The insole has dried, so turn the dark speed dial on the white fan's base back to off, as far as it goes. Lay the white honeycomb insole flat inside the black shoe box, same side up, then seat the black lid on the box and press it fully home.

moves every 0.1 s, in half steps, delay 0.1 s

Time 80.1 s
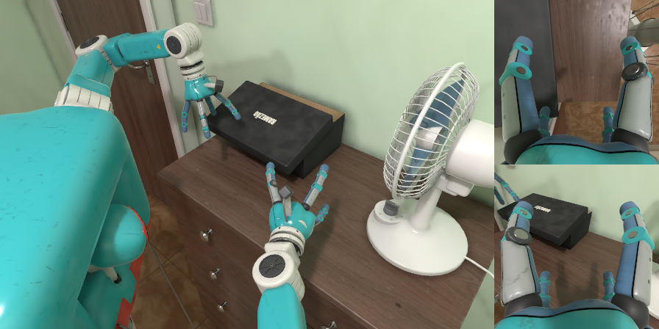C541 R518627372526505596575562477126t500427623i572500623m500572623r428500623e497613250 L466632440514597482499482402126t500573623i573500623m500428623r427500624e395594480

R485484438 L521528436509498524500
R485484438 L518532451507498518500
R485486443 L514534468504498511500
R486488452 L512532481502500507500
R490490464 L508524489
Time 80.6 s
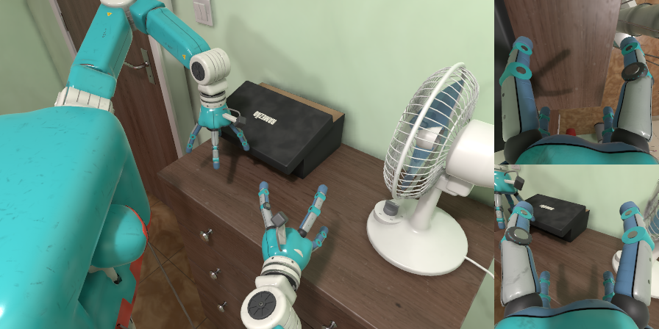C541 R515624356526504596575562477126t500427623i572500623m500572623r428500623e493608234 L471641425494599491503491400126t500573623i573500623m500428623r427500624e422562473

R494492478 L505514494500500503500
R496494489 L502506497e512500497
Le503506502
hold
hold
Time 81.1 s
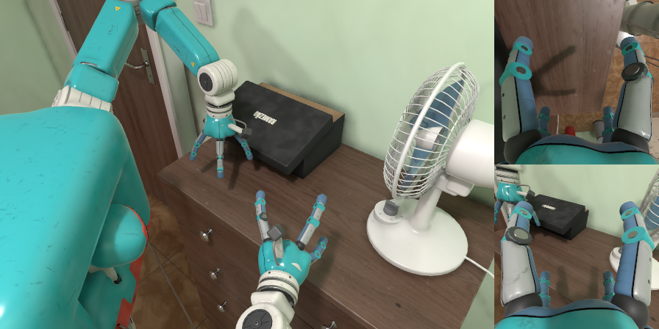C541 R513622350526504597575562477126t500427623i572500623m500572623r428500623e491608228 L472645423491599491504492400126t500573623i573500623m500428623r427500624e429558470

L504500505502500497500
L510500510504500495500
L515502517505500494500
L518504519509500492500
L519504522510500490500
